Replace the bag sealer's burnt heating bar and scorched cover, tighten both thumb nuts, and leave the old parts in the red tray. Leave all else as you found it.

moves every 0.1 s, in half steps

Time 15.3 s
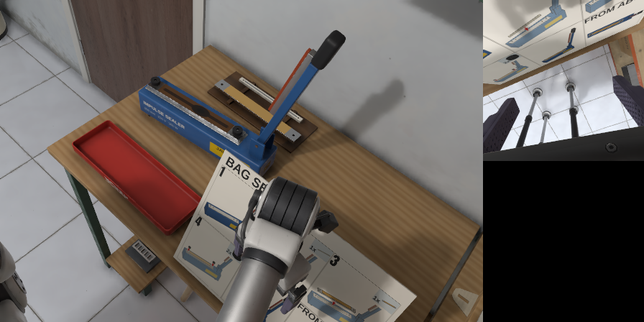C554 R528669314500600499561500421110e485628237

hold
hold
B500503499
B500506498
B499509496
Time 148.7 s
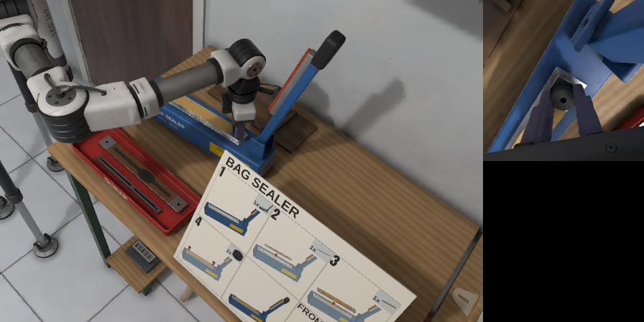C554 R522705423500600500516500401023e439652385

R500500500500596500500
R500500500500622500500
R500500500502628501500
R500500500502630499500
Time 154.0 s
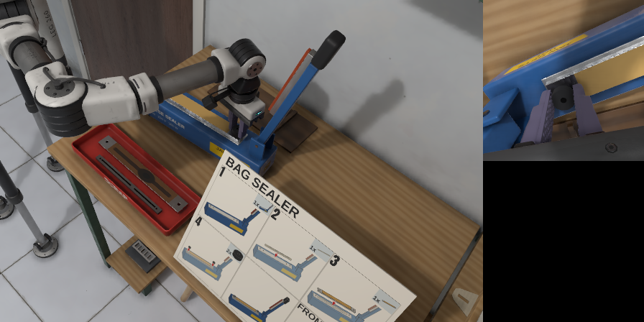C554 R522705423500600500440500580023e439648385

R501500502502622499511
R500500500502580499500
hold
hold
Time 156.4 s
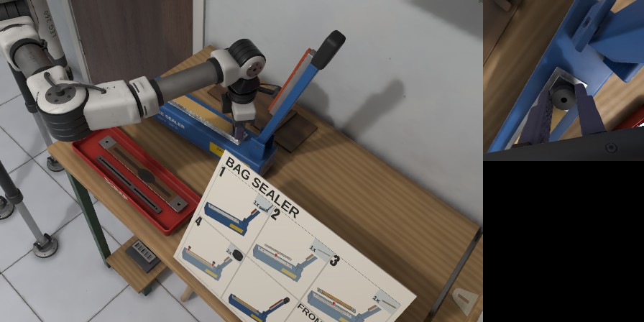C554 R522705423500600500517500401024e439651385

R500500500500500500500
hold
R500500500500508500500e504508501
R500500500500550500500
R500500500502596499500
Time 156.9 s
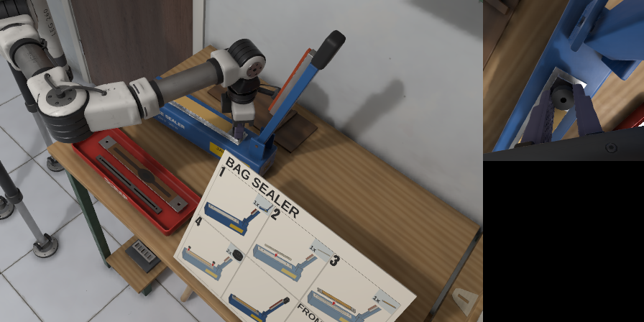C554 R522705423500600500505500400023e439652385

R500500500502624499500
R500500500502628499500
R500500500502628499500
R500500500502630499500
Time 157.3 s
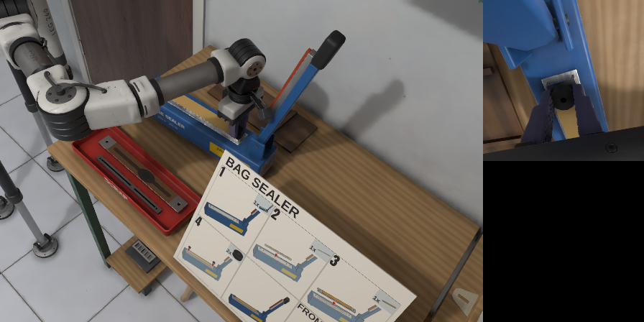C554 R522705423500600499427499431023e440651385

R500500500502630499500
R500500500502630499500
R500500500504630499500
R500500500501630498500
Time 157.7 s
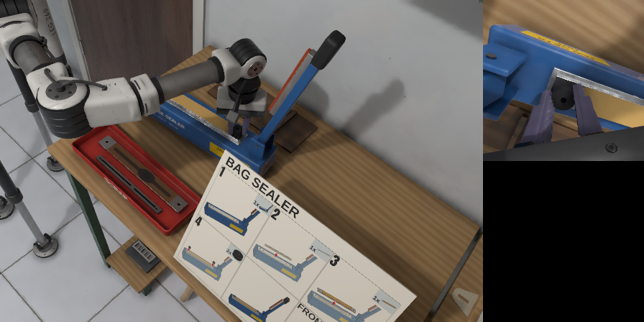C554 R522705423499600500401500514023e440649385

R500500500502630499500
R500500500502628499500e500500500
R500500500502628499500
R500500500502622499511
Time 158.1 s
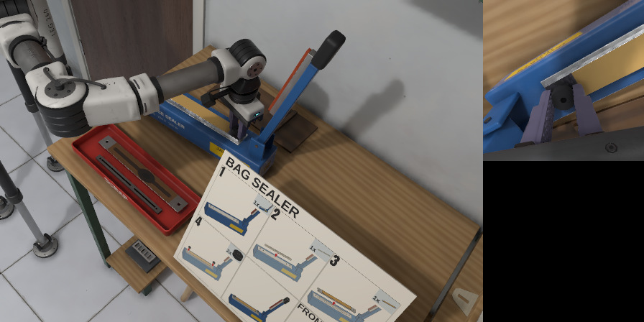C554 R522705423500600500449500586023e439648385

R500500500502580499500
R500500500502534499500
hold
hold
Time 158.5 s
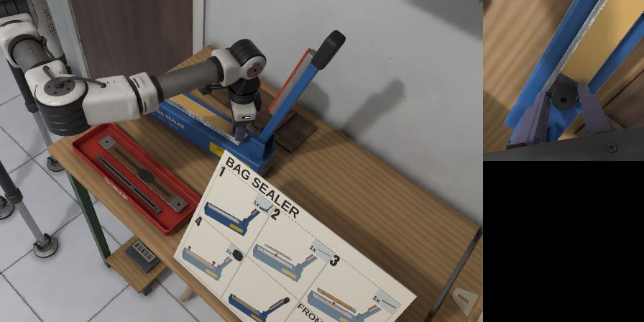C554 R522705423500600500483500599034e439648385

hold
R500500500500492500500
R500500500500450500500
R500500500498404501500
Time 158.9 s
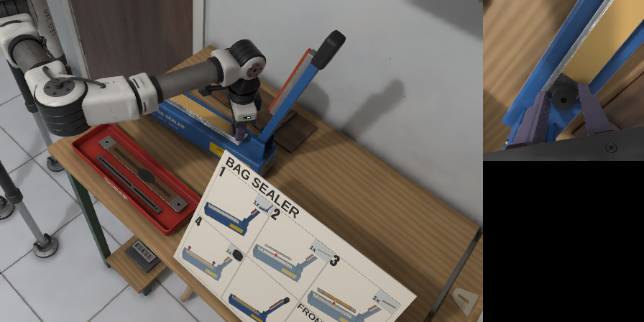C554 R522705423500600500471500596034e439648385

R500500500498376499500
R501500502499372498500
R500500500500370500500
R500500500498370501500
